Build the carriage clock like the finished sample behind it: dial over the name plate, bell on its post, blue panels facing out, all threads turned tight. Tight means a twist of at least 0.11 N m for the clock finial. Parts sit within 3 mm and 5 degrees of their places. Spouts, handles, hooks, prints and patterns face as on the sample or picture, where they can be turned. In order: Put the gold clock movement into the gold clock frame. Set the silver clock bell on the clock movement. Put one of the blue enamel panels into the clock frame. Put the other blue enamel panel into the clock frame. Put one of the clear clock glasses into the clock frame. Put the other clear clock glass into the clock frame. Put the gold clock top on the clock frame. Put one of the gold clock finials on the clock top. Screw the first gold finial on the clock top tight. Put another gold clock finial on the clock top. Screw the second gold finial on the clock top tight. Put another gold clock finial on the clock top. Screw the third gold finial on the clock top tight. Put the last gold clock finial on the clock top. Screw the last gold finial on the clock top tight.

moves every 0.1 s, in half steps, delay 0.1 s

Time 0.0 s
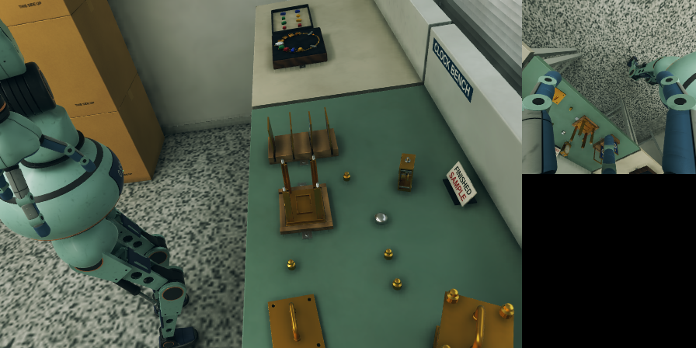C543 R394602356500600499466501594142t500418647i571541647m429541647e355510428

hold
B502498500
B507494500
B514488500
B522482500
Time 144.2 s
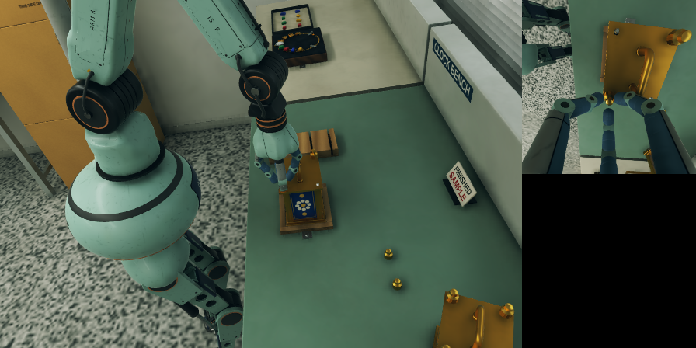C543 R487652401500600500598500478019t500482647i515509647m484508647e442517416

R500500500500388500500
R500500500501386502500
R500500500501384502500
R500500500500388500500
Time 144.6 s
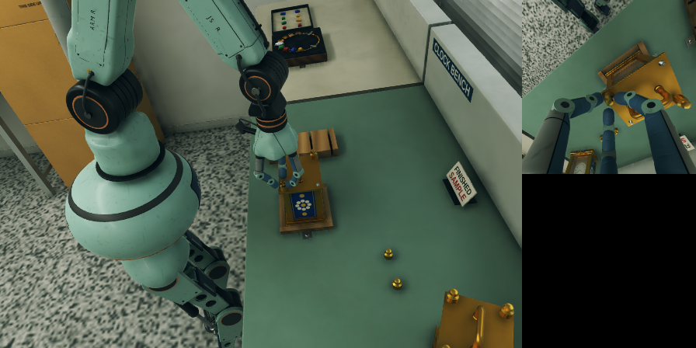C543 R487652401500600500581500559020t500482647i516509647m484508647e442517416

R500500500500390500500
R500500500501388502500
R500500500501388502500
R500502500500388500500
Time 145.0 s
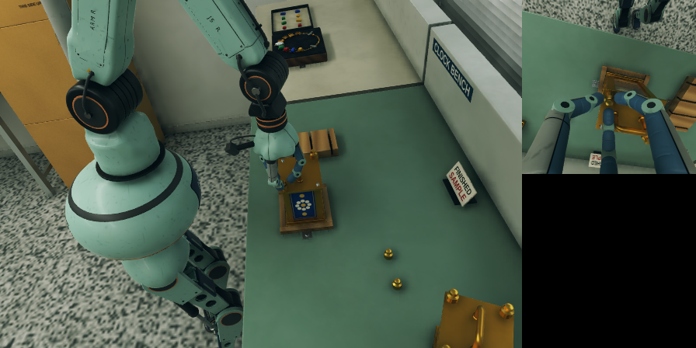C543 R487652401500600500510500599020t500482647i516509647m484508647e442517416

R500504500500388500500
R501506502500388500500m500502500
R501508502501386502500
R500506500501394502500
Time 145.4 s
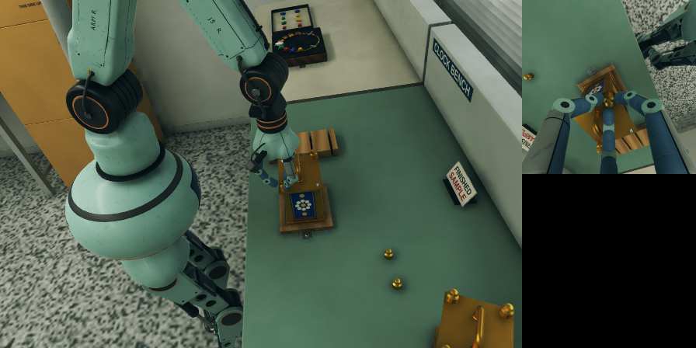C543 R487653401500600499433500575019t500482647i516509647m485509647e443517416

R500504500500432500500
R500502500500476500500
hold
hold
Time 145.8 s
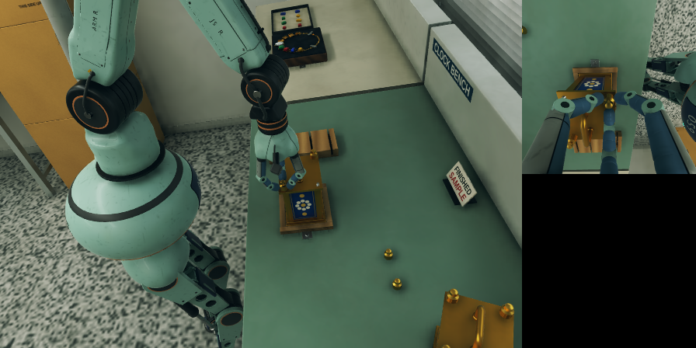C543 R487654401499600499414500551019t500482647i516509647m485509647e443518416

Rt500506500i495497500m504497500
hold
Rt500506500i495497500m504497500
Rt500501500i494497500m505497500
Rt500504498i495498498m504498498
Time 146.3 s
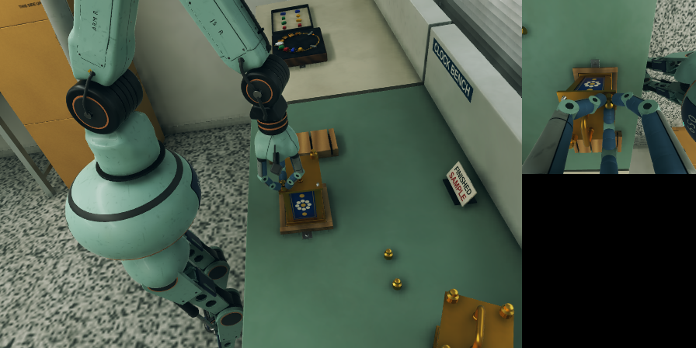C543 R487653401500600499414500551011t500487648i511506648m488507648e443517416

Rt500507496i492496495m508495495
R500500500500508500500
R500500500500546500500t500507496i492495494m508495495
R500500500499588498500t500508496i491495494m509495495
R500500500499608498500i490494494m509494494
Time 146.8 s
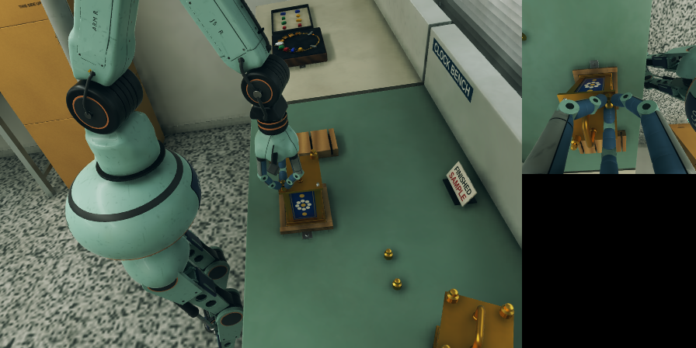C543 R487654401500600499428500570009t500488646i511506646m489507646e443518416

R500500500499612498500t500509496i489494494m510493494
R500500500500614500500t500510495i487493493m511492493
R500498500500612500500
R500500500500610500500t500512494i485492491m512491492
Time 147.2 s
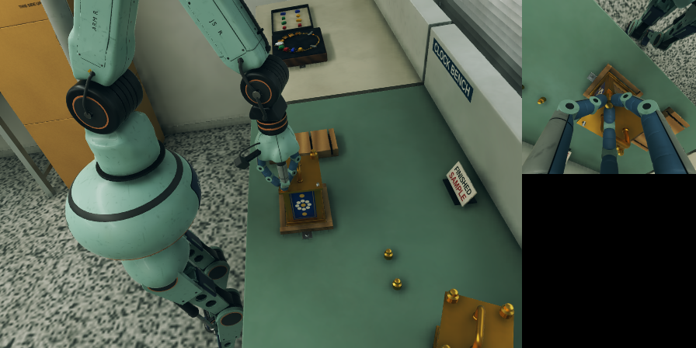C543 R487654401500600500504500600008t500488646i511505646m490507646e443518415

R500500500500612500500
R500500500497614499500t500513493i484492490m514490491
R500500500497614499500
R500500500500612500500i484491490m512491492
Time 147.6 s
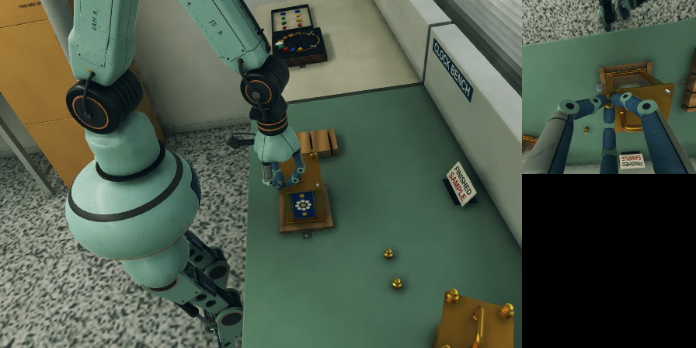C543 R487654401500600499577501564007t500488646i511505646m491506645e443517416

R500500500500612500500
R500500500500614500500
R500500500499612498500
R500500500500612500500
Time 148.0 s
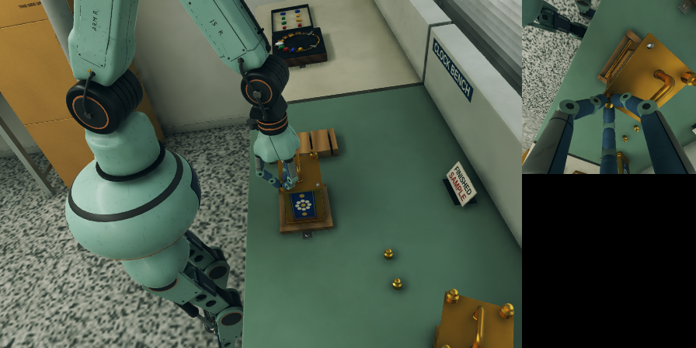C543 R487654401500600500599500485007t500488646i510505646m491505645e443517416

R500500500500610500500
R500500500500610500500
R500500500499610498500
R500500500499614498500
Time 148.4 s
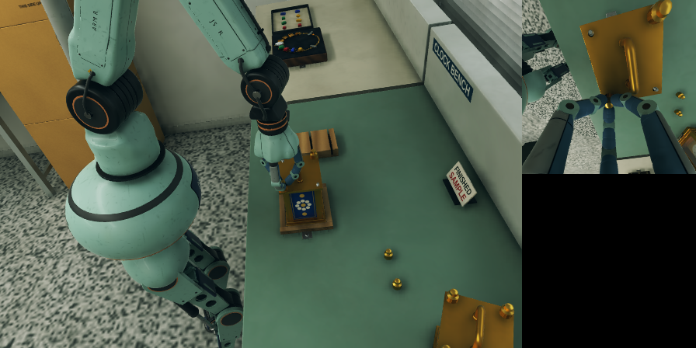C543 R487654401500600500556500417007t500488646i510505646m491505645e443518416

R500500500500614500500
R500500500500614500500
R500500500500612500500
R500500500499614498500
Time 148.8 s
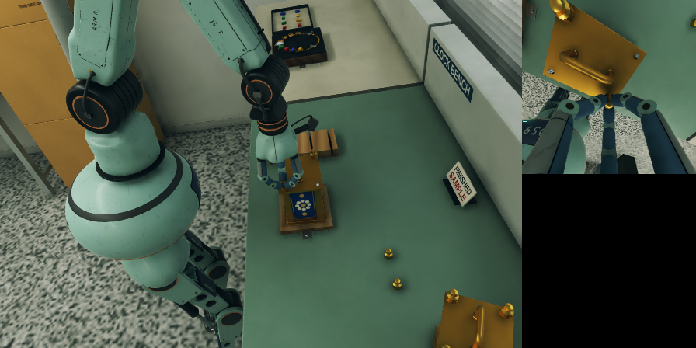C543 R487654401500600499476499403007t500488646i510505646m491505645e444518415

R500500500499612498500
R500500500499612498500
R500500500499606498500t500513493i484490490m511491493
R500500500500564500500
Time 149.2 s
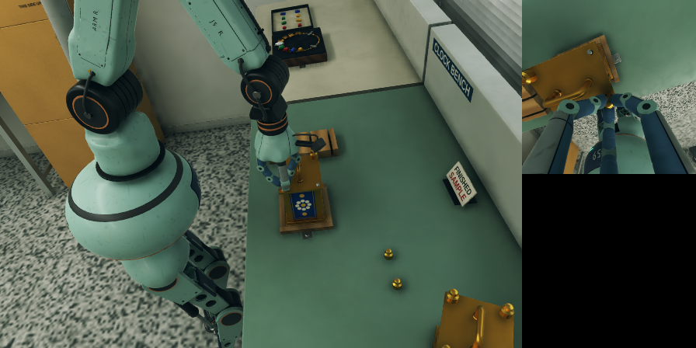C543 R487654401500600500412500453007t500488646i510505646m491505645e443518416

R500500500500522500500
hold
hold
R500498500t500510495i488492493m508494495
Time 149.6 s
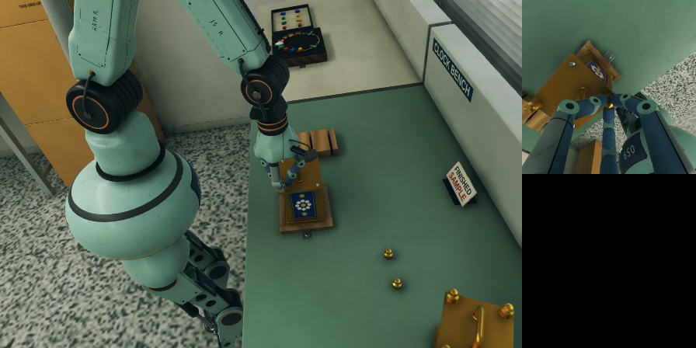C543 R487654401500600500404500470007t500488646i511505646m490505645e444518415

R500496500t500504499i496497498m503498499
R500494500t500499500i501500500m499501500
R500494500500494500500t500497500i502502500m498502500
R500494500500456500500t500496499i503502499m497502499
R500496500500414500500
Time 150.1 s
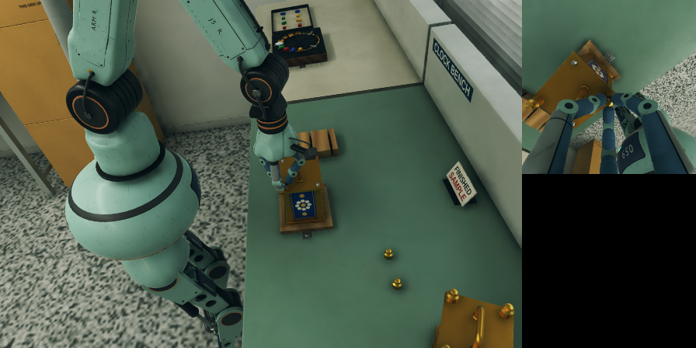C543 R487653401500600500409500458012t500485647i513507647m488506646e443517416

R500498500500394500500t500497500i503502500
R500500500501392502500m498501501
R500500500501390502500m499501501
R500500500503390501500m499501501
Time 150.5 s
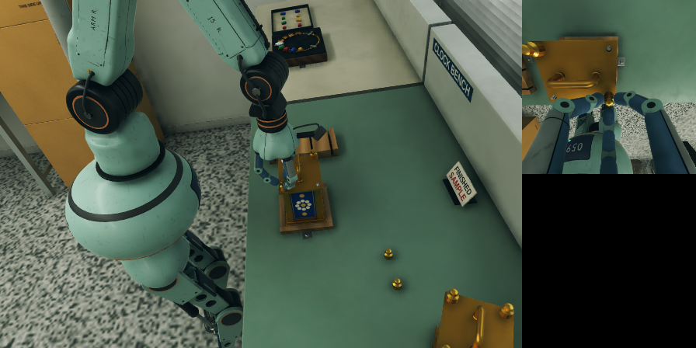C543 R487652401500600499467499406018t500483646i515508646m485508646e442517416

R500500500502390499500
R500500500500390500500
R500500500500390500500m499501500
R500500500501390502500
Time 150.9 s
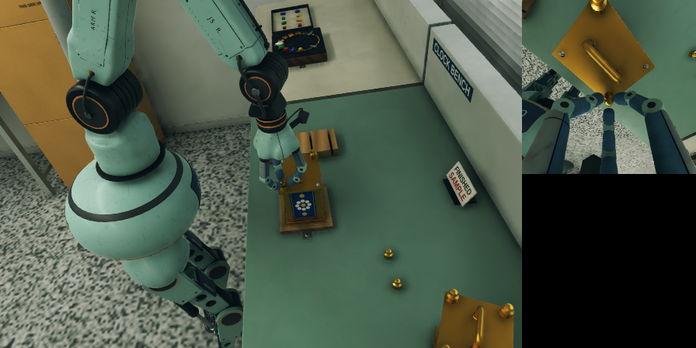C543 R487652401500600500546499411019t500482646i515508646m485508646e442517416

R499500498501390502500
R500500500500390500500
R500500500500388500500
R501500502501390502500
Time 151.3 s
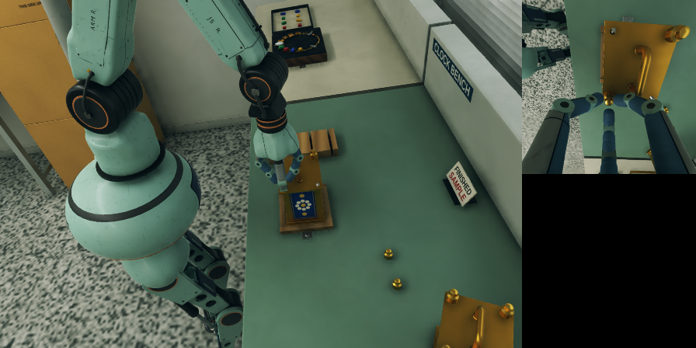C543 R487652401500600500597499474019t500482646i514509646m484509646e442517416

R501500502501392502500
R500500500500390500500
R499500498500392500500
R500500500500392500500
